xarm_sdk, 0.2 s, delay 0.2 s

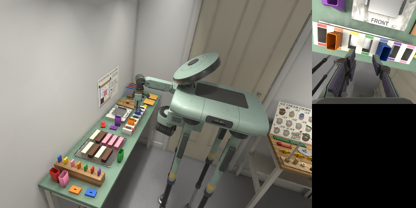R 501 -225 146, 0 -1 -100, 23 -97 1, 38. Base. Camera 144 909 947, 16 -83 -53, -95 -27 14
arm.set_servo_cartesian([501.4, -225.3, 146.2, 179.5, 0.1, 13.2])
arm.set_gripper_position(271)
base.move(0.0, 0.0, 0.0)

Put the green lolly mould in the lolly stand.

arm.set_servo_cartesian([489.0, -128.5, 146.5, 180.1, -0.1, 30.5])
